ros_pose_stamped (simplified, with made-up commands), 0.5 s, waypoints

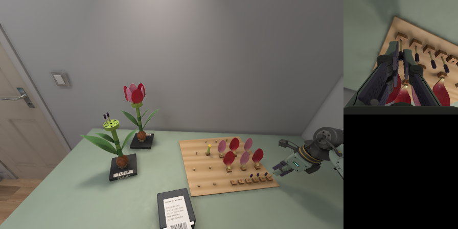R 695 -346 87, 21 16 -96, -70 71 -3, 7. Base. Head 14 31. Camera 244 21 591, 83 21 -52, 24 -97 0
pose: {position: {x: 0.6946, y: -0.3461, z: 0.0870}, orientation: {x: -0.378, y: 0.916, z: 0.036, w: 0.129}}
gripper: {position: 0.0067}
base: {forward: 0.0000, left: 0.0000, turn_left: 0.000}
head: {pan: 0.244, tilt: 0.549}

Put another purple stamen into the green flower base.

pose: {position: {x: 0.6897, y: -0.3184, z: 0.1464}, orientation: {x: -0.376, y: 0.917, z: 0.037, w: 0.128}}
gripper: {position: 0.0068}
base: {forward: -0.0001, left: 0.0000, turn_left: 0.000}
head: {pan: 0.242, tilt: 0.549}
